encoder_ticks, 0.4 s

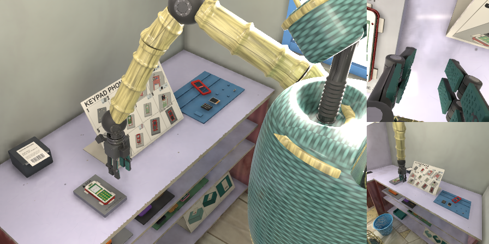R joints 120 -8 21 97 -33 -27 53, 729 34 64, 0 0 -100, -8 -100 0, 44. Torso joints 742. Camera -107 826 1264, 43 -62 -65, -82 -58 1
3408,1956,2288,3147,1668,1743,2647,44,742

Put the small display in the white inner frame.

3425,2036,2235,3212,1623,1784,2607,44,742
